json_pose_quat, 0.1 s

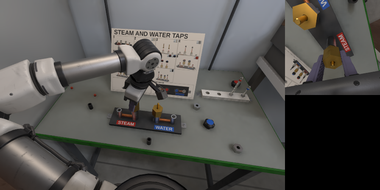R 591 94 105, 6 19 -98, -96 27 -1, 36. Base. Head 8 46. Camera 250 12 515, 69 10 -72, 15 -99 0
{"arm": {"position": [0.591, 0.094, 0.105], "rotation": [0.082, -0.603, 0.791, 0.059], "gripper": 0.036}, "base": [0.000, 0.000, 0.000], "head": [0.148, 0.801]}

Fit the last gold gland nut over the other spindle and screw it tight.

{"arm": {"position": [0.591, 0.094, 0.100], "gripper": 0.028}}
